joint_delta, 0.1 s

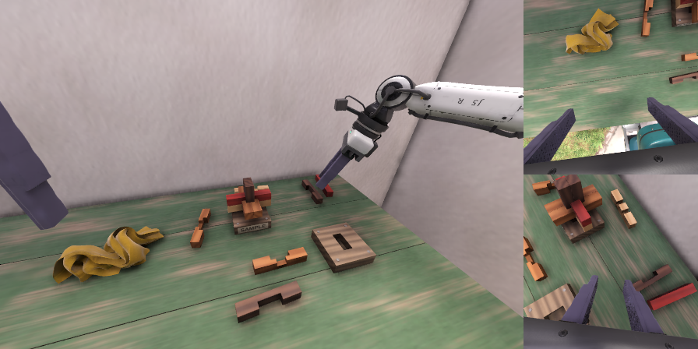R joints 131 58 -123 87 -58 72 -28, 541 -309 134, 26 32 -91, 77 -63 0, 45. L joints 156 43 -116 99 -41 105 -127, 340 220 283, 0 0 -100, 0 -100 0, 128. Torso joints 207. Base. Camera 158 -23 402, 84 -22 -49, -25 -97 0

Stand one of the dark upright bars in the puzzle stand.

R489540499564358406783500 L500499500499500500500500 B500500500
